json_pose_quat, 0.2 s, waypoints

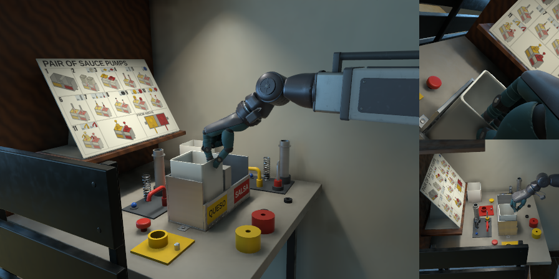R 695 -100 159, 18 0 -98, 98 1 18, 0, tips 15 43 121, 23 55 121, 6 53 122, -8 29 64, -17 30 56. Base. Camera 385 603 388, 40 -89 -22, -91 -41 -3
{"arm": {"position": [0.695, -0.100, 0.159], "rotation": [0.062, 0.701, 0.708, 0.062], "gripper": 0.000, "thumb": [0.015, 0.043, 0.121], "index": [0.023, 0.055, 0.121], "middle": [0.006, 0.053, 0.122], "ring": [-0.008, 0.029, 0.064], "little": [-0.017, 0.030, 0.056]}, "base": [0.000, 0.000, 0.000]}

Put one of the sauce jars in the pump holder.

{"arm": {"position": [0.694, -0.099, 0.128], "rotation": [0.063, 0.701, 0.708, 0.062], "thumb": [0.023, 0.088, 0.083], "index": [0.018, 0.028, 0.107], "middle": [0.003, 0.025, 0.102], "ring": [-0.008, 0.029, 0.063], "little": [-0.017, 0.031, 0.057]}}
